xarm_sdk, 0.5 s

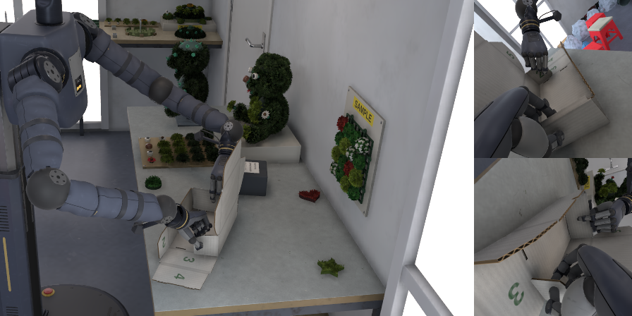R 508 -252 31, 56 -4 -83, 8 100 0, 0, tips 14 37 106, 19 51 106, 6 45 59, -10 43 56, -22 42 51. L 534 -25 53, -2 -18 -98, 15 97 -19, 0, tips 17 -36 122, 21 -56 124, 6 -45 64, -10 -43 57, -21 -41 52. Base. Camera 544 -1702 1038, 2 89 -45, 100 1 7
right.set_servo_cartesian([507.8, -251.5, 31.2, -179.9, 34.1, 175.8])
right.set_gripper_position(0)
right.move_thumb(14.5, 37.0, 106.3)
right.move_index(19.4, 51.2, 106.2)
right.move_middle(6.3, 45.5, 59.4)
right.move_ring(-9.9, 43.3, 55.7)
right.move_little(-21.7, 41.5, 51.1)
left.set_servo_cartesian([534.3, -24.5, 52.9, -169.3, 0.2, 171.2])
left.set_gripper_position(0)
left.move_thumb(17.1, -36.5, 122.5)
left.move_index(20.9, -55.6, 123.8)
left.move_middle(6.1, -45.0, 63.9)
left.move_ring(-9.9, -42.9, 57.1)
left.move_little(-21.4, -41.3, 52.0)
base.move(0.0, 0.0, 0.0)

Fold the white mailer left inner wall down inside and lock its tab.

right.set_servo_cartesian([503.6, -250.6, 17.9, -179.9, 32.6, 176.3])
right.set_gripper_position(5)
right.move_thumb(20.0, 53.5, 95.8)
right.move_index(21.9, 42.2, 98.7)
right.move_middle(6.3, 45.4, 62.4)
right.move_ring(-10.1, 43.6, 55.4)
right.move_little(-21.3, 41.4, 51.8)
left.set_servo_cartesian([536.1, -25.6, 51.7, -169.0, -0.1, 171.1])
left.move_thumb(18.0, -51.6, 117.0)
left.move_index(18.4, -44.9, 119.0)
left.move_middle(6.1, -45.0, 62.8)
left.move_ring(-10.0, -43.2, 56.8)
left.move_little(-21.5, -41.3, 51.2)
